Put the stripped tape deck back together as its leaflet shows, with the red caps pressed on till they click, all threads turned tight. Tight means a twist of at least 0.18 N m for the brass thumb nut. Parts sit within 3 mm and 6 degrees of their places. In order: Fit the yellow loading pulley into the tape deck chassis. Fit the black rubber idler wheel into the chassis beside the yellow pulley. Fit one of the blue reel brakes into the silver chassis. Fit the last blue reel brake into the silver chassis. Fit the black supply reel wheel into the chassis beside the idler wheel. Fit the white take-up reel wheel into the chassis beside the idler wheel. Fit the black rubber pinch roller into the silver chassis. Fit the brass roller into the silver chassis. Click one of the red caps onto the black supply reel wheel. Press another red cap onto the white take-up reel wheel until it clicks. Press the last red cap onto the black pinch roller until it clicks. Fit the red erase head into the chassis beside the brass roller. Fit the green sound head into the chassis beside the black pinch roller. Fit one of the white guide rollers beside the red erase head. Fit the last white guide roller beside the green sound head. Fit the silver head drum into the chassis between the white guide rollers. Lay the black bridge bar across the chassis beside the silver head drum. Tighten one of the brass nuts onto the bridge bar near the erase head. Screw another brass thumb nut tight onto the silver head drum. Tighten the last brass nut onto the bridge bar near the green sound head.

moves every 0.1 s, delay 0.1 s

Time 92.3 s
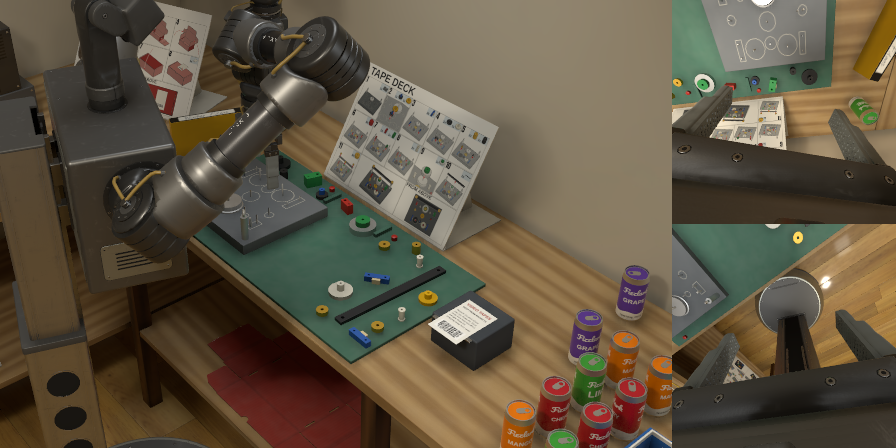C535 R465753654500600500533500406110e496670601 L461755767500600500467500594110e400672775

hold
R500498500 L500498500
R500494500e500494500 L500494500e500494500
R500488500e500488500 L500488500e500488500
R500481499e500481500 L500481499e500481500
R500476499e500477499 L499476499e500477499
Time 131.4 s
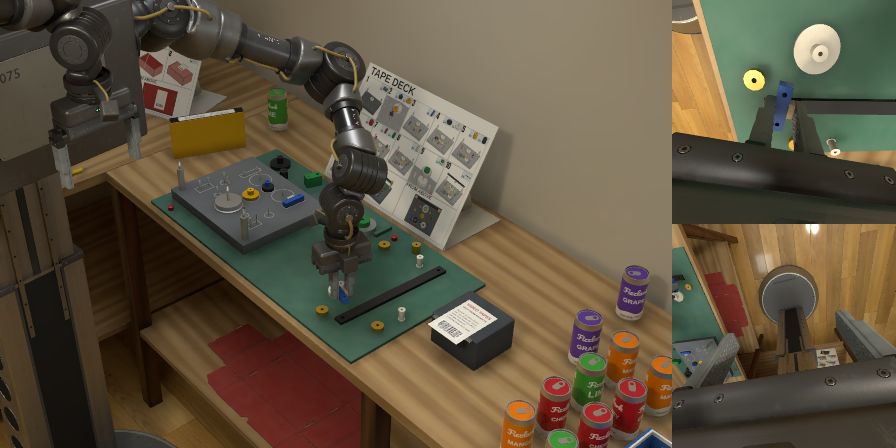C535 R409707580500600500428500430110e374623529 L501823653501600500592499539020e498725706

L469490567500521501500
L469490568500521500500
L469491567499521500500
L469491569499521500500
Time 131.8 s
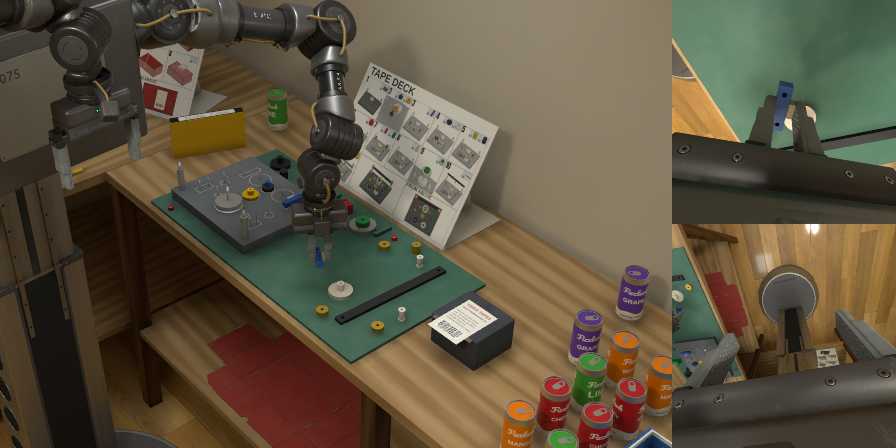C535 R409707580500600500428500430110e374623529 L489819678500600500599500512020e493711727

L470492569500521500500
L470493568500521500500
L469493568500521500500
L469494568500521500500
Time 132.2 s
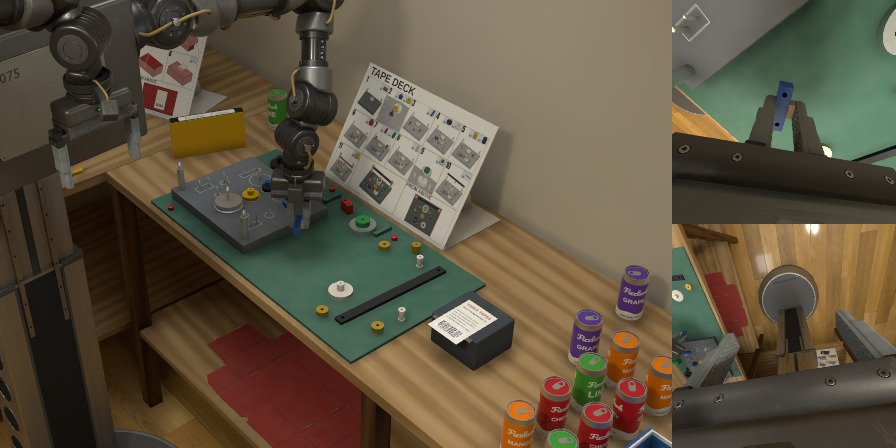C535 R409707580500600500428500430110e374623529 L478817704500600500599500485020e488694738

L469494568500521500500
L470495567499521500500
L470496568499521500500
L470497569500521500500
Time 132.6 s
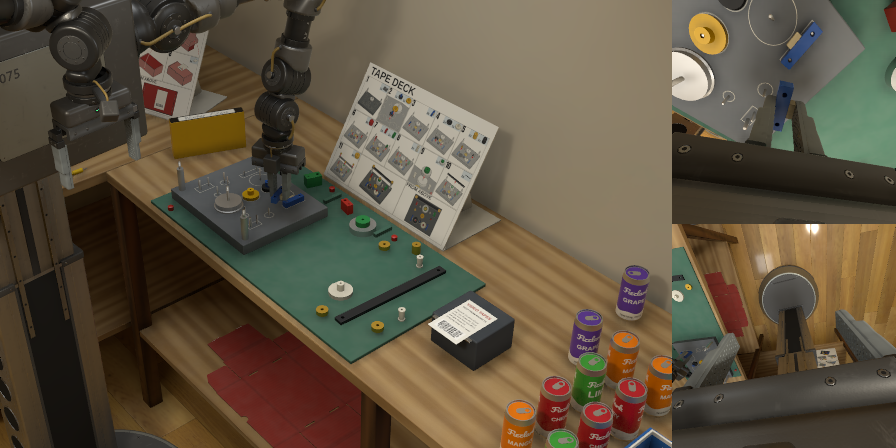C535 R409707580500600500428500430110e374623529 L468815726500600501592500462020e486685740

L470499568500522500500
L470500566500521499500
L472502562500520499500
L476507552500516499500
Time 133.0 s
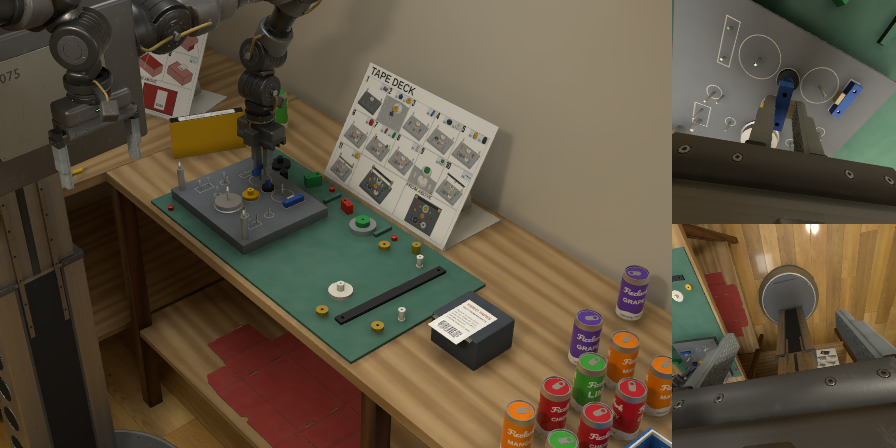C535 R409707580500600500428500430110e374623529 L455814755500600500576500435020e484690743

L483514537500512500500
L490519521500507500500
L496521510e492523501
L499517503
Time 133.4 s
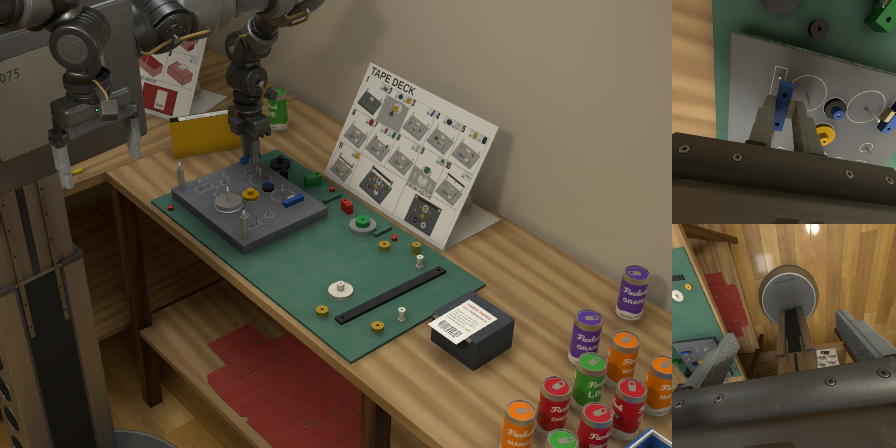C535 R409707580500600500428500430110e374623529 L448817770500600499564500423020e478701746

hold
hold
hold
hold
hold
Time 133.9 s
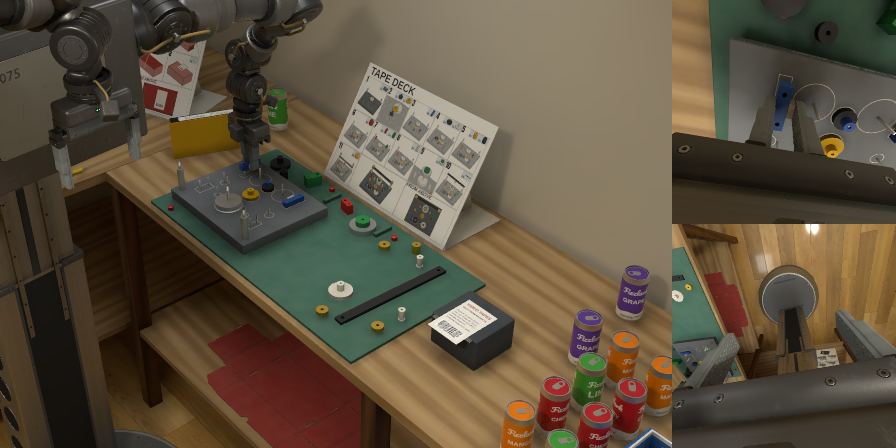C535 R409707580500600500428500430110e374623529 L448823772500600500563500422020e477705746

L500500500
L500501500
L499503500500499500500
L499505500
L499506500
L500506500
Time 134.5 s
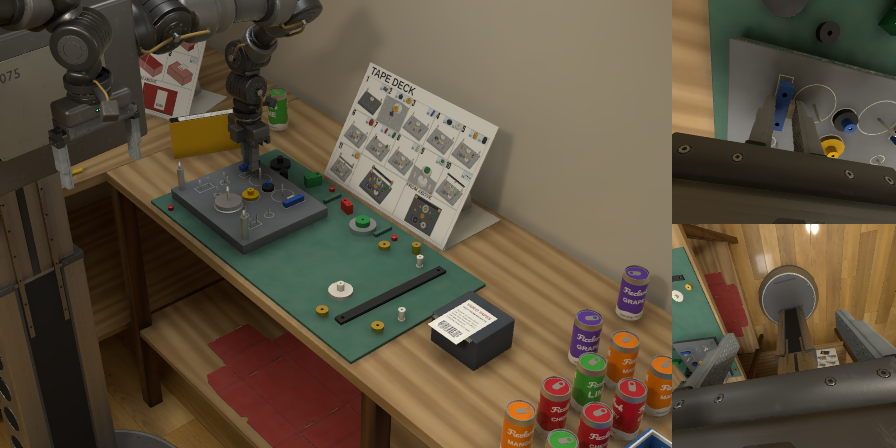C535 R409707580500600500428500430110e374623529 L448824772500600500564500423020e477706746

L500506499
L500507500
L500506500
L500504500
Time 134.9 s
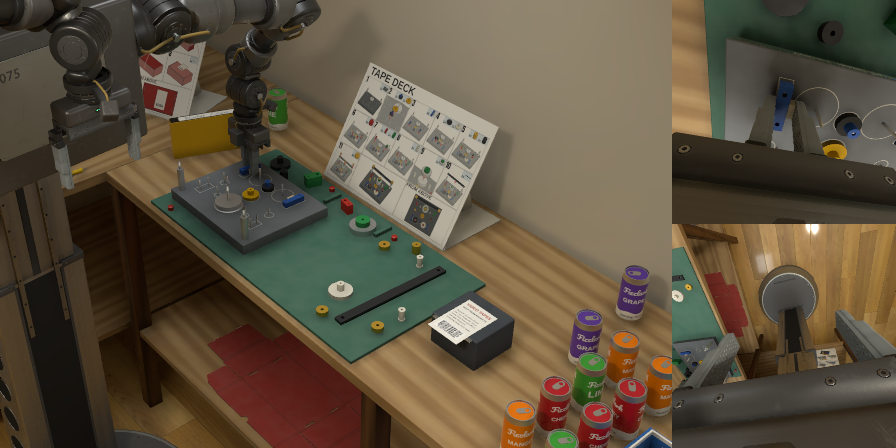C535 R409707580500600500428500430110e374623529 L448826772500600500564500423020e476708746

hold
hold
L500500499500500500513
hold
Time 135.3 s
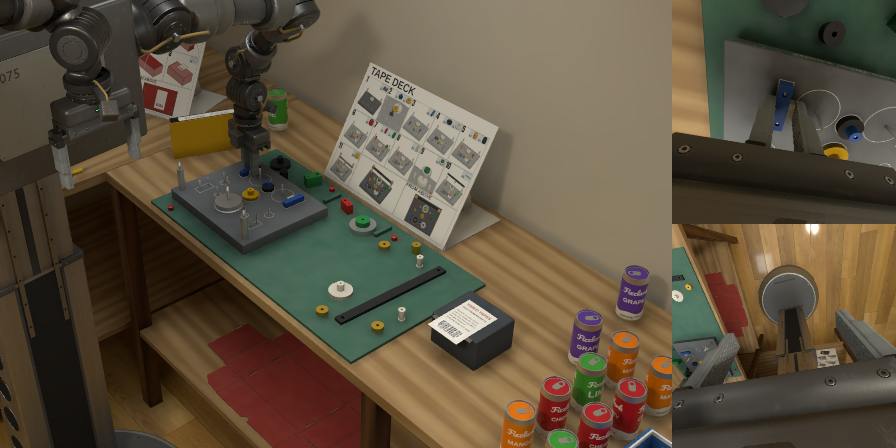C535 R409707580500600500428500430110e374623529 L448827772500600500564500423020e476709746

L500500500
hold
L500494501
L502483503500498500500
L511478515500490500500
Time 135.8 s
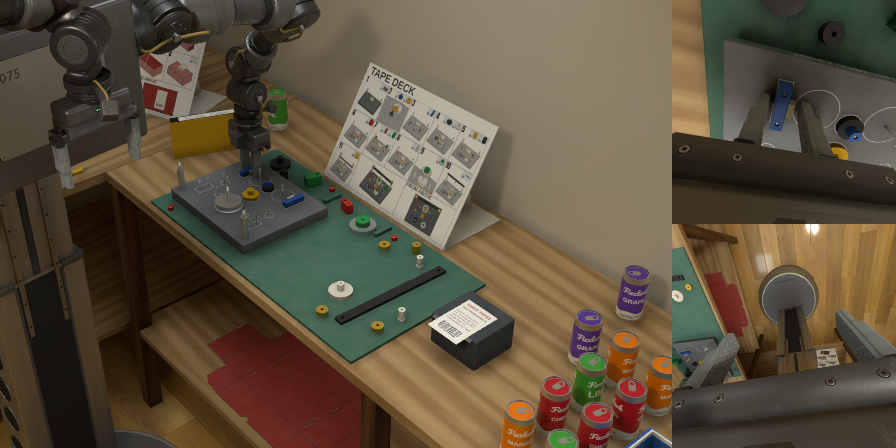C535 R409707580500600500428500430110e374623529 L448827772500600500564500423033e476708746

L526481534500477500500
L536492546500468500500
L538502549500466500500
L529512539500473500500
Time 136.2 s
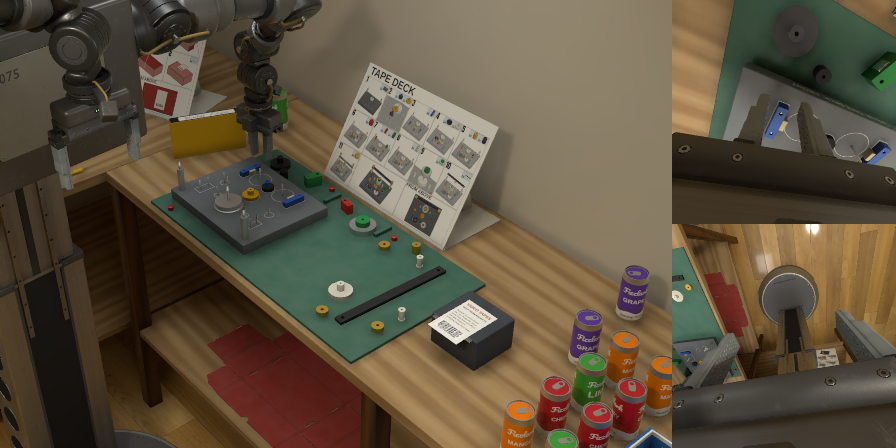C535 R409707579500600500428500430110e374623529 L456820782500600500580500440033e476704747

L518516524500483500500
L508514512501491500500
L503508503
hold
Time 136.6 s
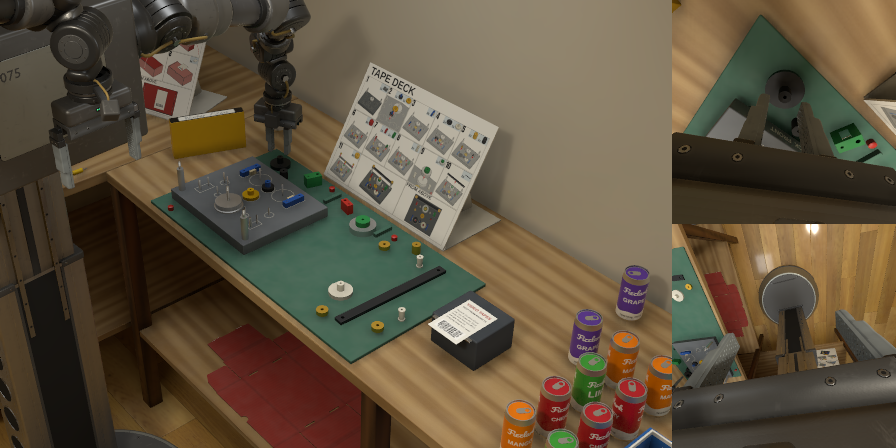C535 R410707580500600500428500430110e374623529 L464824793500600499593500463033e470712749

hold
hold
L499508500500500500495
L499515500
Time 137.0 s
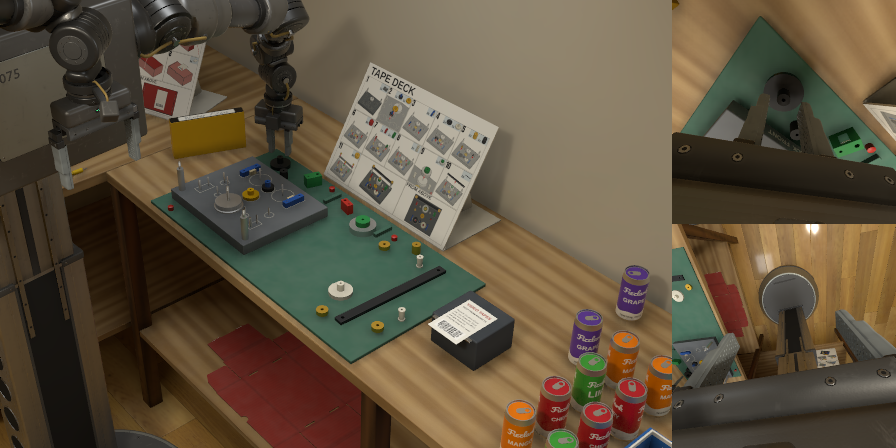C535 R409707579500600500428500430110e374623529 L464825793500600500594500465033e470712749

L499519500
L500514501
L500508500
L500503500
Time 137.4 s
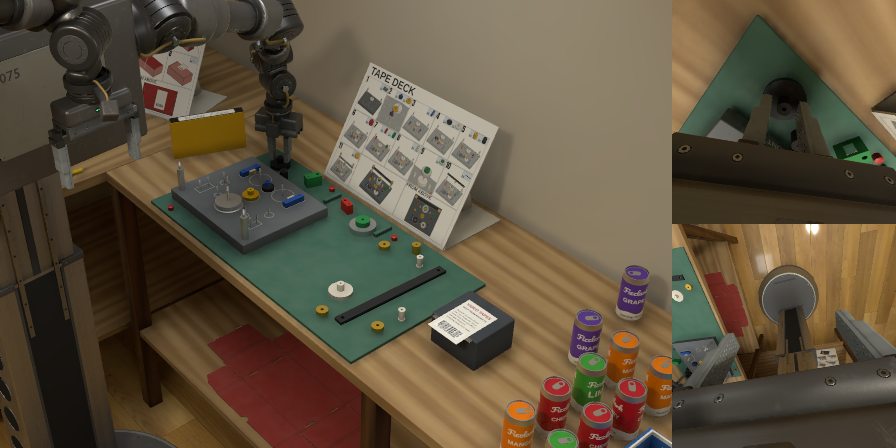C535 R409707580500600500428500430110e374623529 L464831793500600500594500465028e466717749

hold
hold
hold
L500500500500500499472
hold
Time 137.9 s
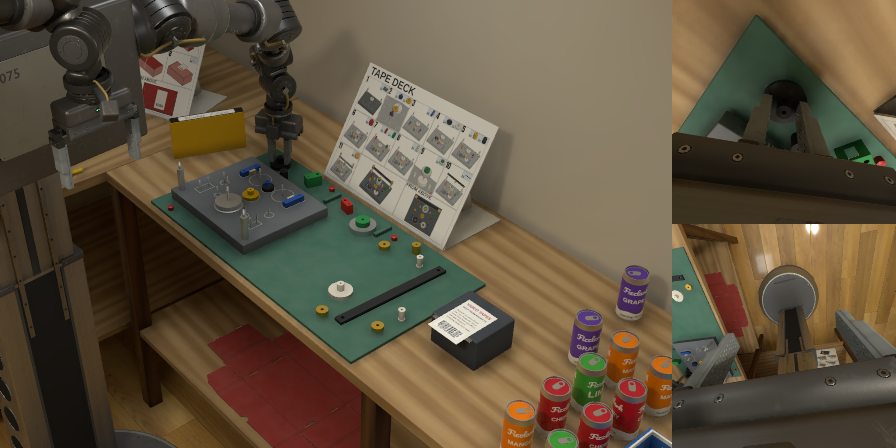C535 R409707580500600500428500430110e374623529 L464832793500600500594500465028e466718749

hold
hold
hold
hold
L500493498
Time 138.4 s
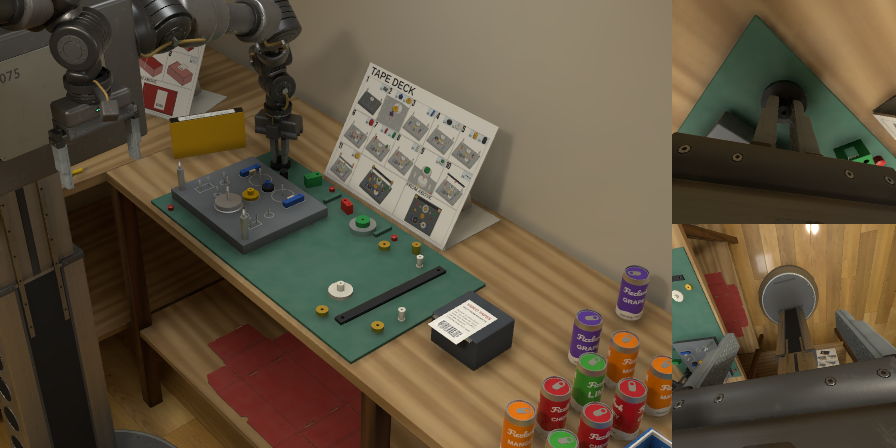C535 R409707580500600500428500430110e374623529 L464832793501600500594500465014e466718749

L500482494500499500500
L502471482500496500500
L503465463500492501500
L505465447499489501500
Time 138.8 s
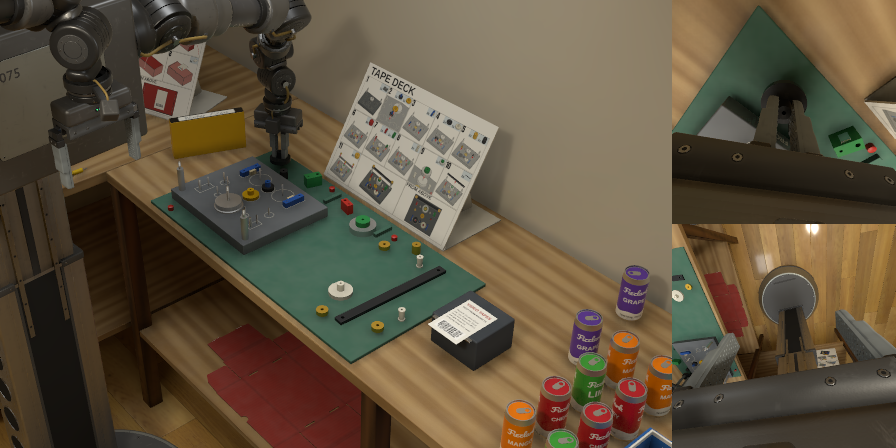C535 R409707580500600500428500430110e374623529 L464827791501600501594499466014e471712748

L505468438499487501500
L504474435499486500500
L504480434499486500500
L504488439499487501500
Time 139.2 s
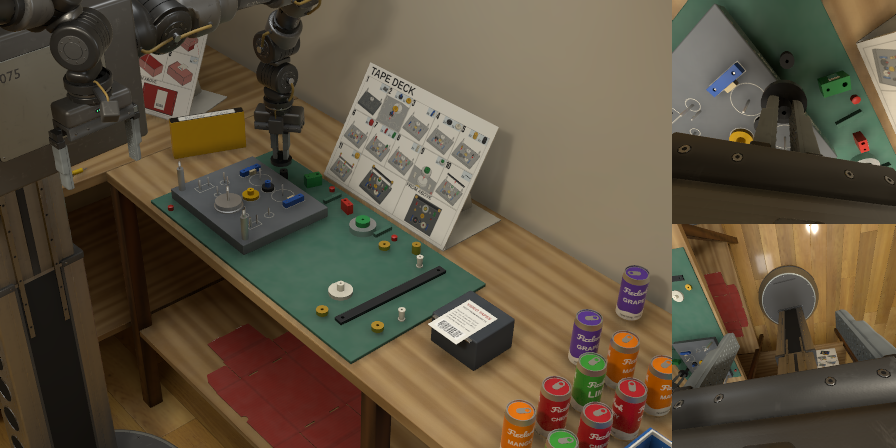C535 R410707579500600500428500430110e374623529 L466815770501600501598499482014e483691743

L505495447499489501500
L504504461500492501500
L502510477500495500500
L500511490
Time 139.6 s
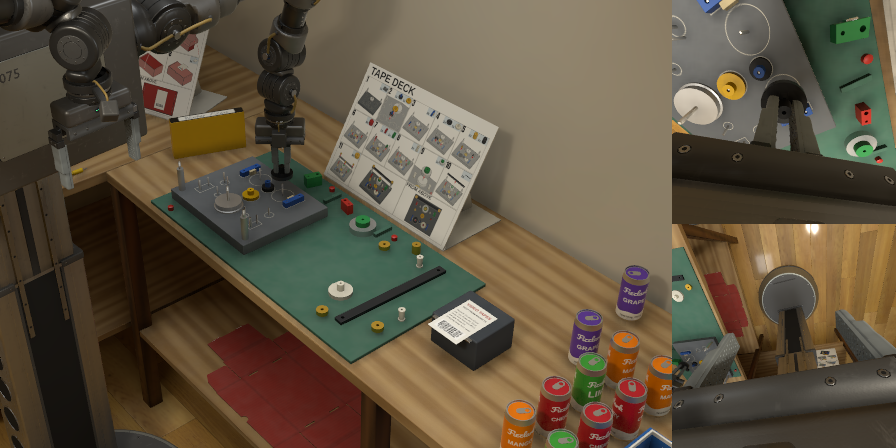C535 R409707580500600500428500430110e374623529 L468813749500600500600500497014e486683741

L500507497
hold
hold
hold
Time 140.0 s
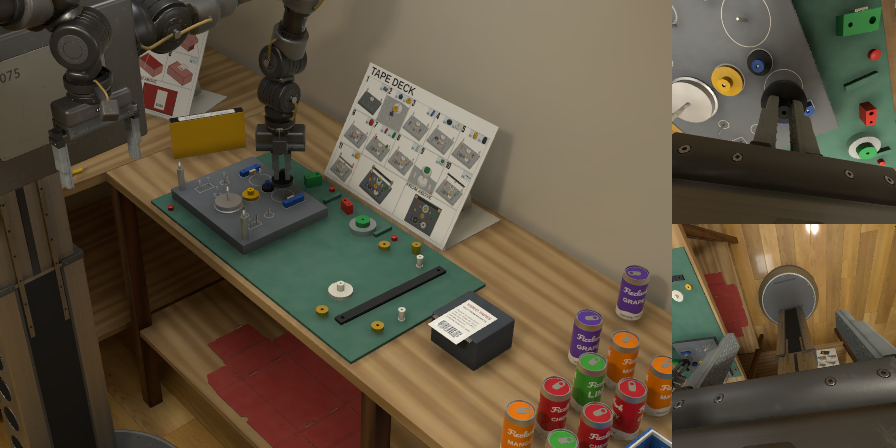C535 R409707580500600500428500430110e374623529 L468815747500600500600500498014e486685741

hold
L499501500
L499502501
L499504501
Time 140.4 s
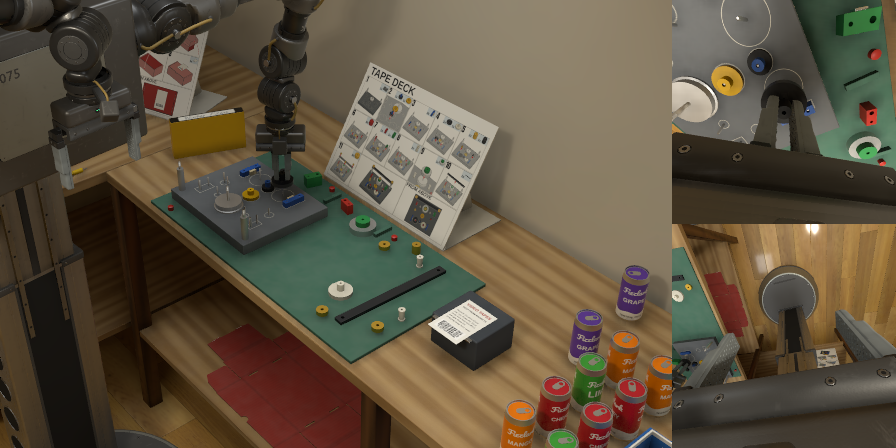C535 R409707580500600500428500430110e374623529 L468815747500600500600500498014e486685741

L500505501
L500506500
L500506499
L500506500
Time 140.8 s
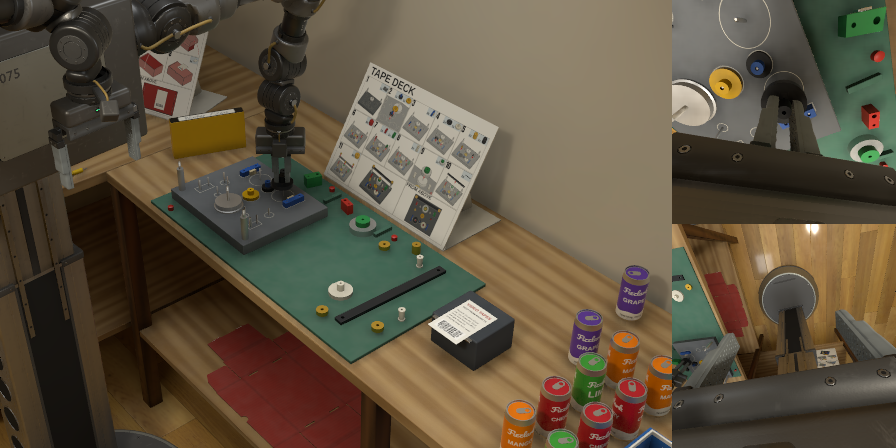C535 R409707580500600500428500430110e374623529 L468817747500600500600500498014e486687741

L500506500
L500507500
L499507500
L500506500
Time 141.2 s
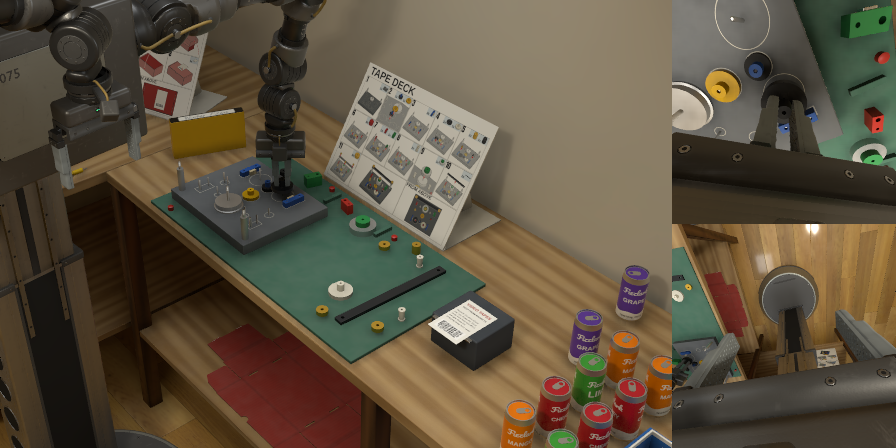C535 R409707580500600500428500430110e374623529 L468820747500600500600500498014e485690741

L500506500
L500506500
L499507500
L500506500
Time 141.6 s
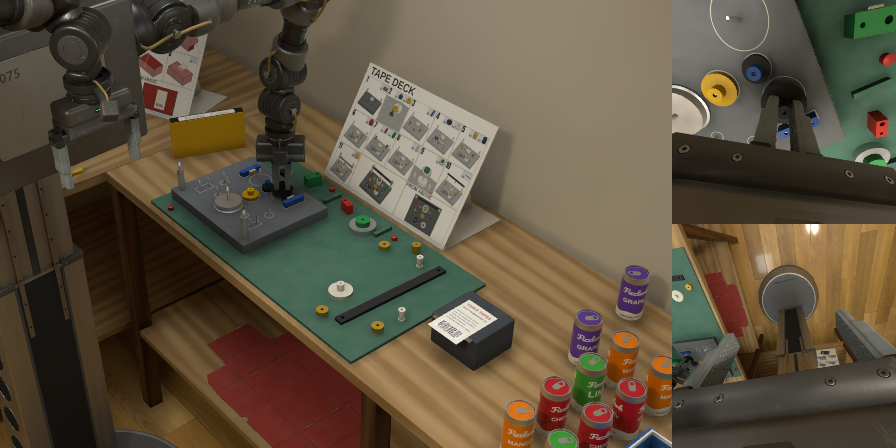C535 R409707580500600500428500430110e374623529 L468822747500600500600500498014e485692742

L500506500
L500505500
hold
hold
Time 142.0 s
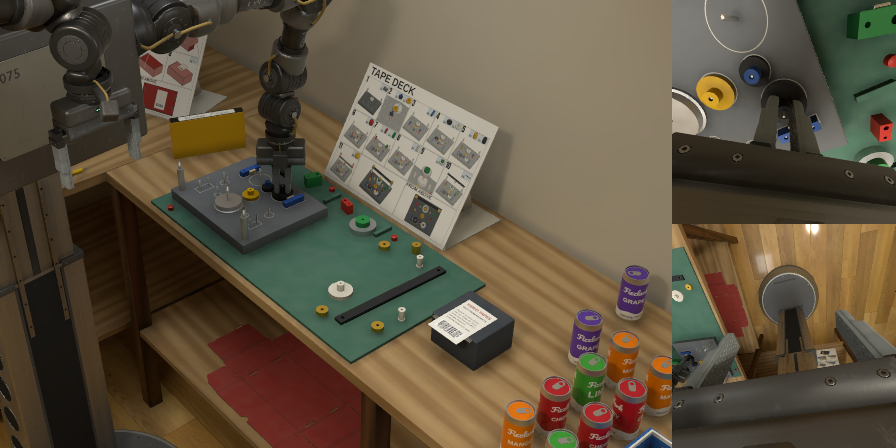C535 R409707580500600500428500430110e374623529 L468825747500600500600500498014e484694742

hold
L500500500500500500514
hold
hold
hold
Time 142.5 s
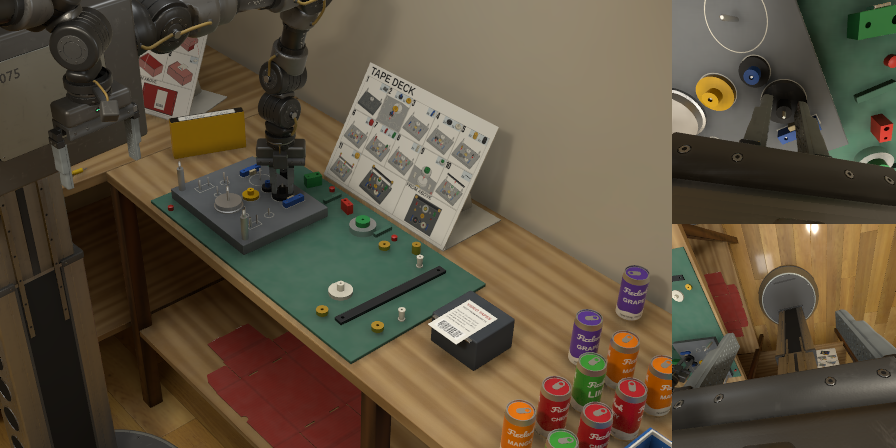C535 R409707580500600500428500430110e374623529 L468825747500600500600500498027e484694742

L499496499
L499485499
L502476494
L509474479
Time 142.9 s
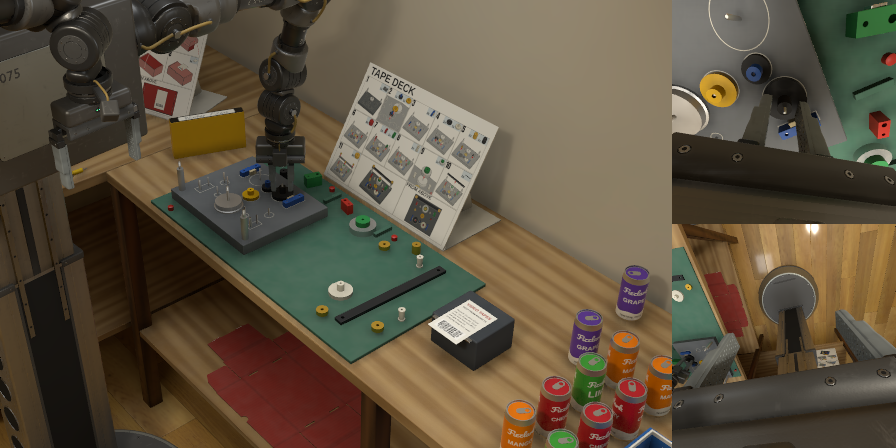C535 R409707580500600500428500430110e374623529 L468822747500600500600500498028e485693742

L516480460
L523486444
L527493436
L529497432
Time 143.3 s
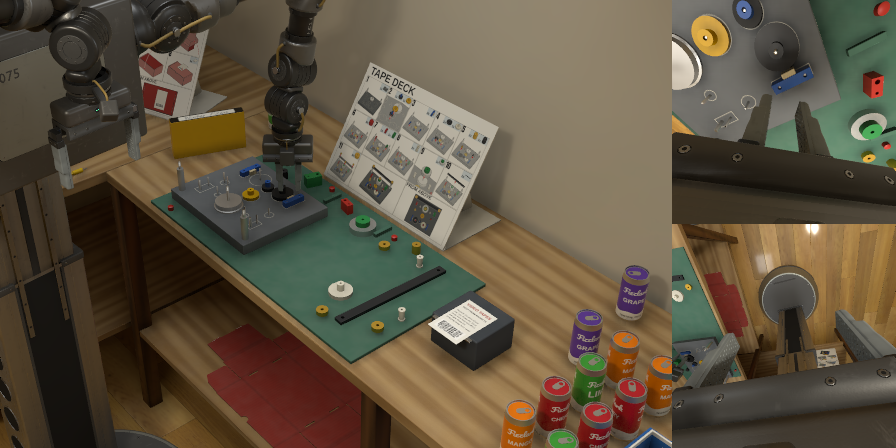C535 R409707580500600500428500430110e374623529 L474814732500600500600500498028e487684740

L528500431
L529502431
L528504432
L529506431
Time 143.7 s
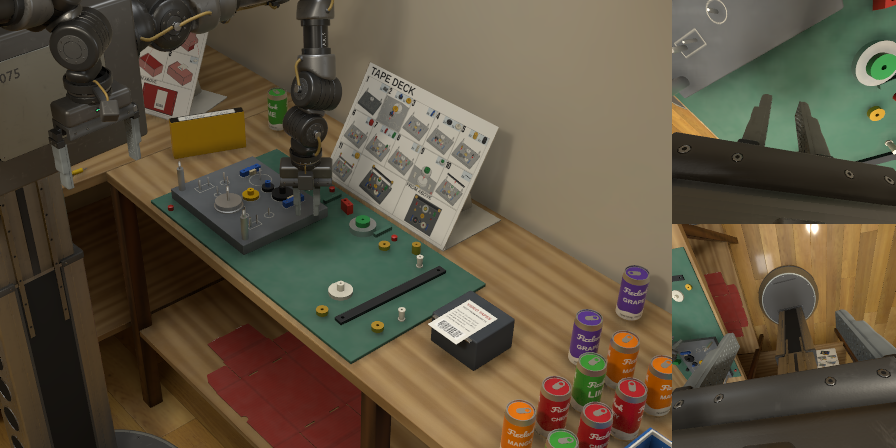C535 R409707580500600500428500430110e374623529 L485815706500600500600500498028e488689738

L528508432e512549474
L528511432
L526513436
L522516445
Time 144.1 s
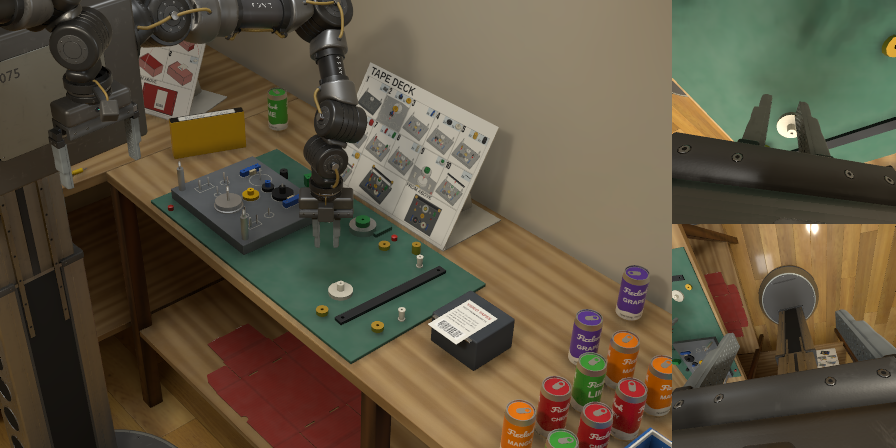C535 R409707580500600500428500430110e374623529 L495818680500600500600500498028e492706730

L517517458
L511517474
L505515487
hold
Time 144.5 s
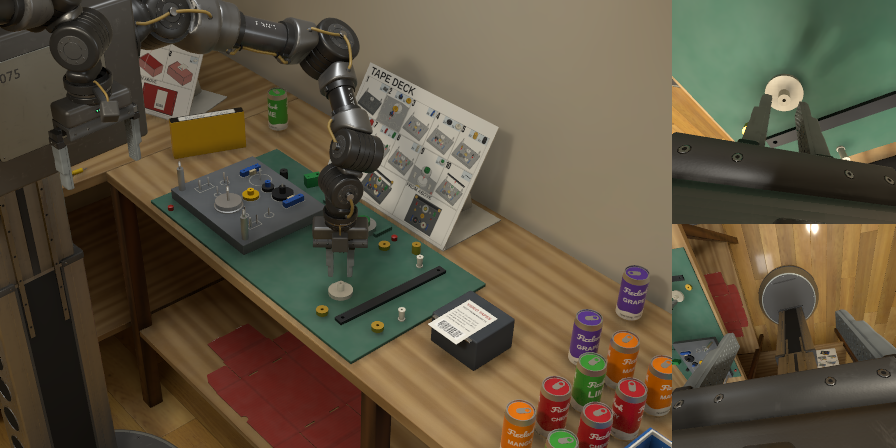C535 R409707579500600500428500430110e374623529 L502824666500600500600500498028e495720717

hold
hold
hold
L500508500
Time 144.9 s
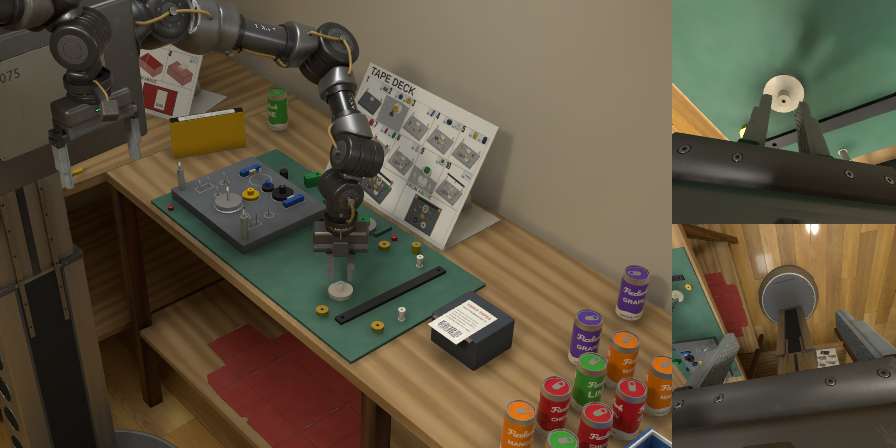C535 R409707580500600500428500430110e374623529 L502826665500600500600500498028e495722716

L500515500
L499518500
L500514500
L500509500
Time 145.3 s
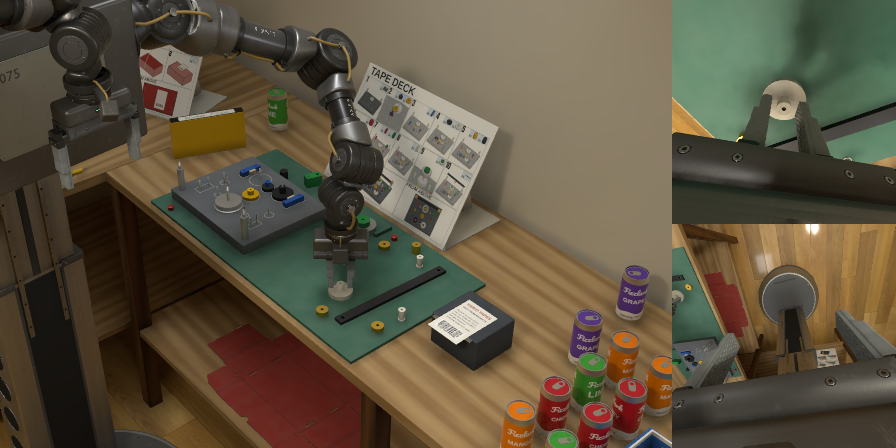C535 R409707580500600500428500430110e374623529 L502831665500600500600500498028e494725715

hold
L500500500
hold
hold
hold
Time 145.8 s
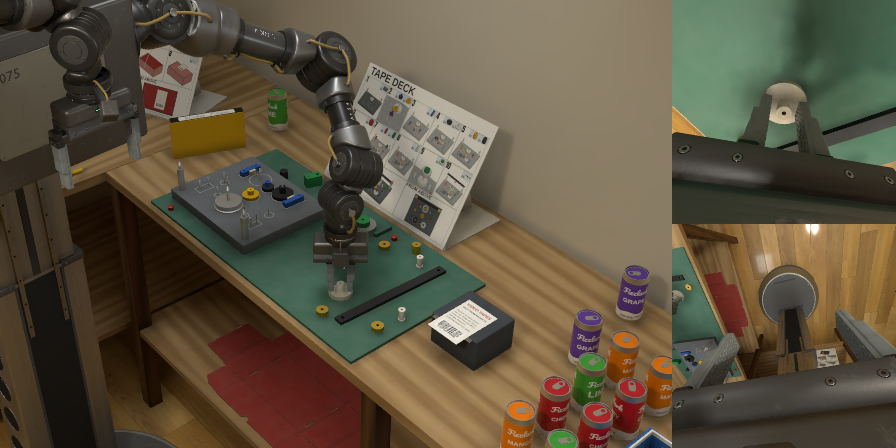C535 R409707580500600500428500430110e374623529 L502832665500600500600500498028e494726714

L500500500500500500472
hold
hold
hold
hold
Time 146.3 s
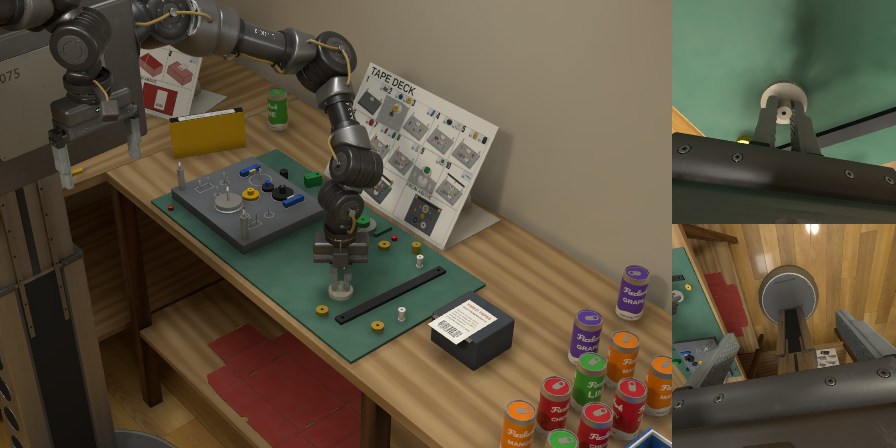C535 R409707580500600500428500430110e374623529 L502832665500600500600500498015e494726714

hold
L499498501
L497490505
L494481513
L485475531
L476475548
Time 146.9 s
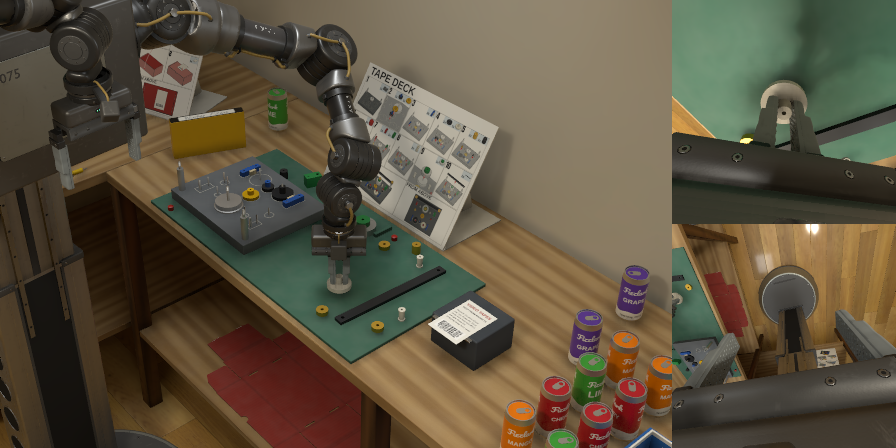C535 R410707580500600500428500430110e374623529 L501829667500600500600500498015e494723717

L470478560
L468481564
L468483566
L468485566
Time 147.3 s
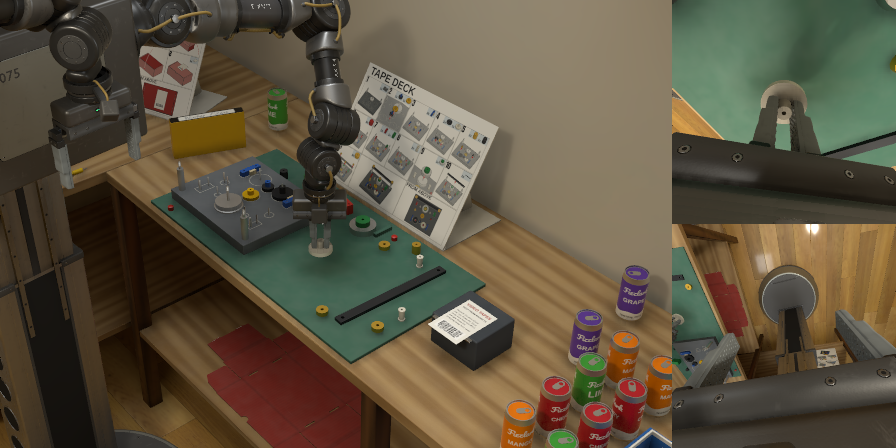C535 R409707580500600500428500430110e374623529 L491821687501600500600499498015e491707732

L468486566
L467487566
L467488565
L468490567
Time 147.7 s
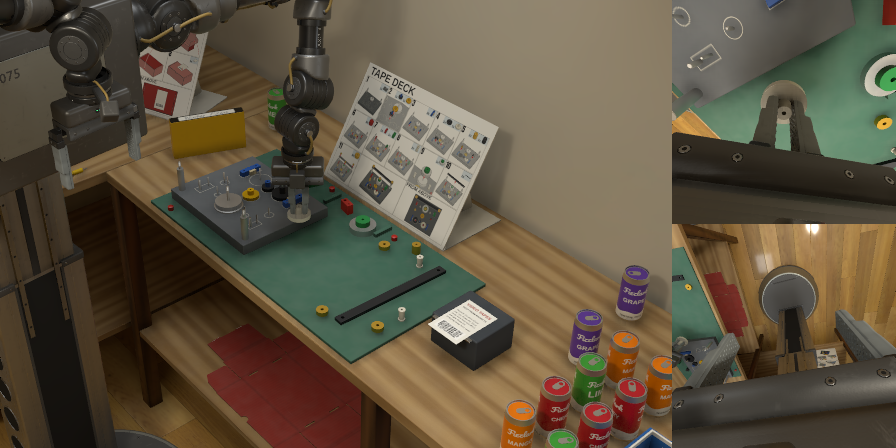C535 R409707580500600500428500430110e374623529 L477815715500600500600500498015e488689739

L468491567
L468493567
L468495565
L469497564
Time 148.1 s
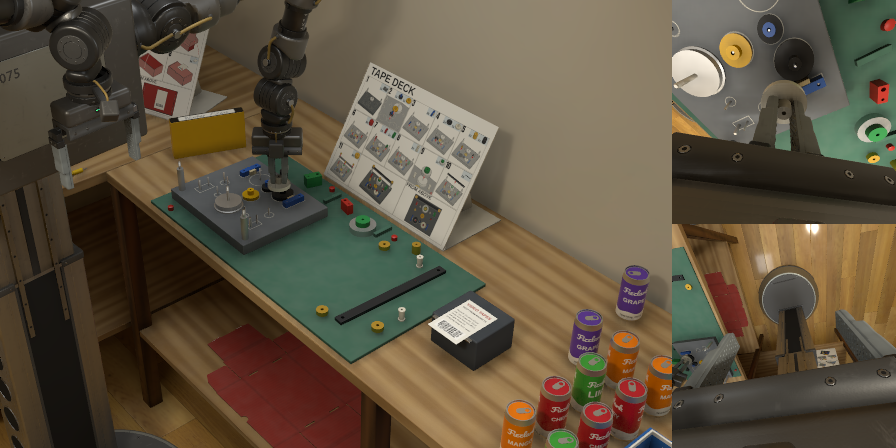C535 R409707580500600500428500430110e374623529 L467812738500600500600500498015e487682740

L471500558
L476504548
L484510532
L491512518
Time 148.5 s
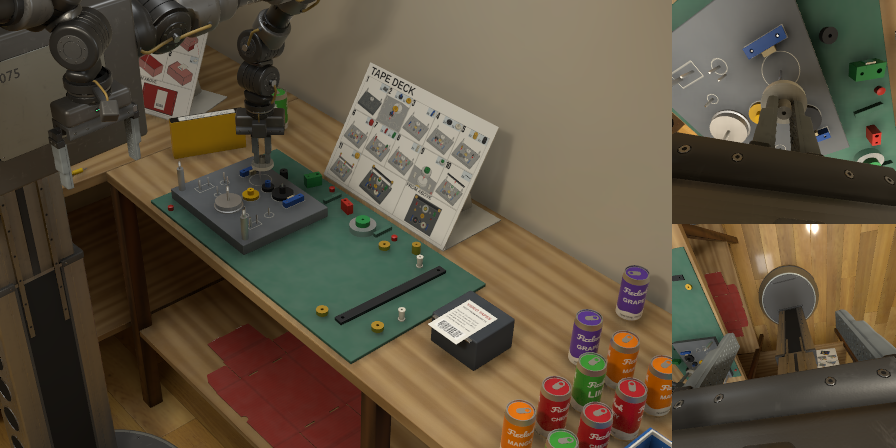C535 R409707580500600500428500430110e374623529 L456812760500600500600500498015e484689743

L497509506
L499504502
hold
hold
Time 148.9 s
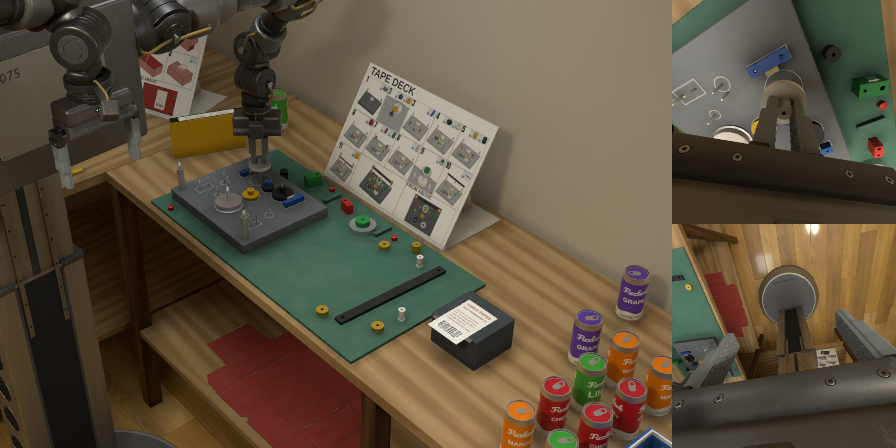C535 R409707580500600500428500430110e374623529 L454815765500600500600500498015e482694744

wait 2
L500501499
L500503499
L499505499
L500506500
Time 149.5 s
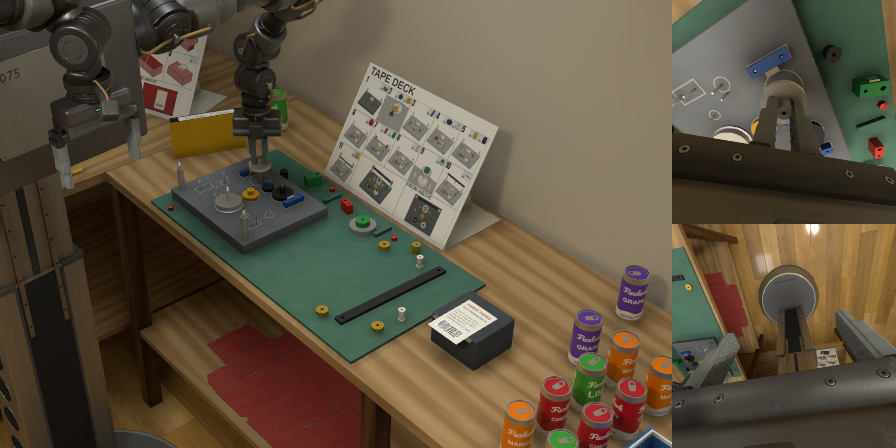C535 R409707580500600500428500430110e374623529 L454816765500600500600500498015e482694744

L500506500
L500506500
L500506499
L500506500
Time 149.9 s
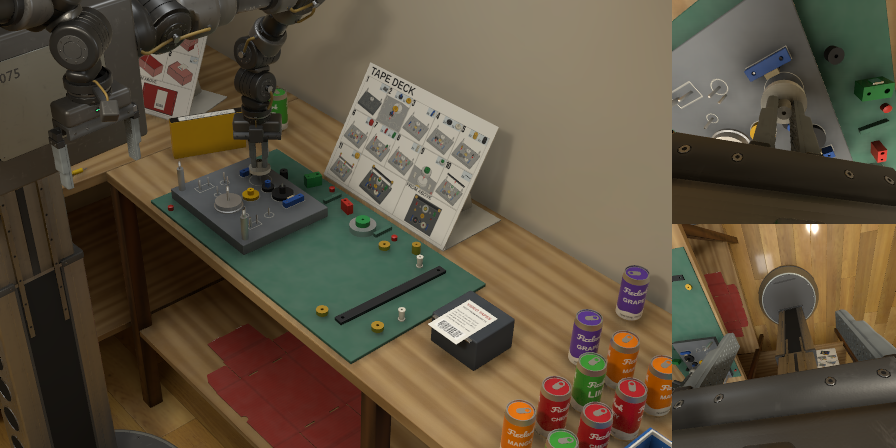C535 R409707580500600500428500430110e374623529 L454818765500600500600500498015e481696745

L500506500
L499506500
L499507500
L500507500
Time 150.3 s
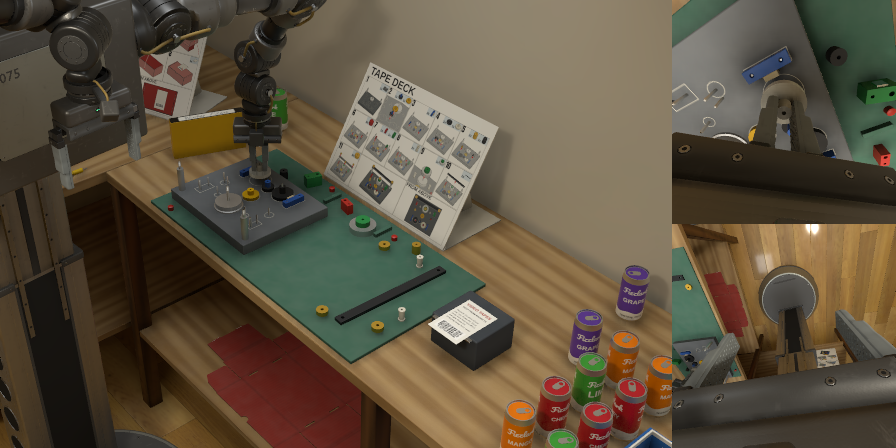C535 R409707580500600500428500430110e374623529 L454820765500600500600500498015e480698745

L500506500
L500506500
L499506500
L500506500
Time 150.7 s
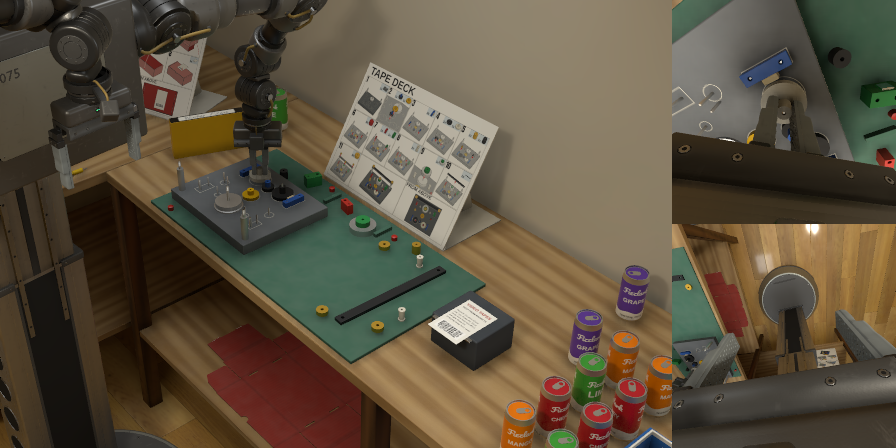C535 R409707580500600500428500430110e374623529 L454823765500600500600500498015e480700745

L500504500
hold
hold
hold
